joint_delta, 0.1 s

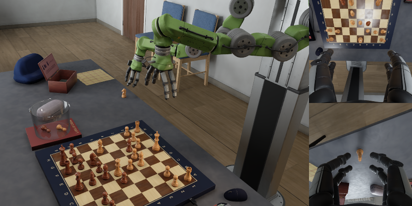R joints 54 19 28 45 38 -92 -99, 457 -634 101, 29 -9 -95, 31 95 0, 46, tips 18 -31 147, 18 31 147, -18 31 147, -18 -30 147. L joints -26 56 26 25 128 137 -115, 632 -77 334, 0 0 -100, 0 -100 0, 126, tips 18 74 147, 18 -74 147, -18 -74 147, -18 74 147. Torso joints 779. Camera 1260 787 838, -51 -72 -47, -83 55 5

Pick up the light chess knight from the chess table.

R497524470478484540490491t500505500i500495500m500495500r500506500 L500501499500500499500500
